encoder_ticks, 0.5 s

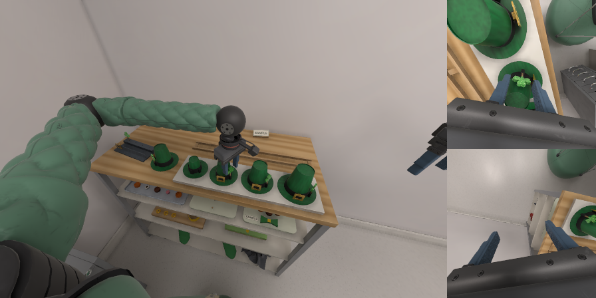R joints 95 82 -78 127 -80 103 -159, 551 -454 216, 0 0 -100, -42 91 0, 89. L joints 88 45 -87 135 87 -91 148, 532 91 92, 6 -1 -100, -84 55 -5, 43. Torso joints 585. Base. Head 14 39. Camera 143 18 514, 74 19 -64, 25 -97 0
3128,2985,1159,3490,1142,3217,235,89,3054,2555,1058,3588,3036,1009,3728,43,585,0,0,2048,2210,2496

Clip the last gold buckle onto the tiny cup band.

3140,2984,1146,3490,1144,3216,236,89,3098,2655,1097,3593,3118,988,3552,43,584,0,0,2048,2211,2496
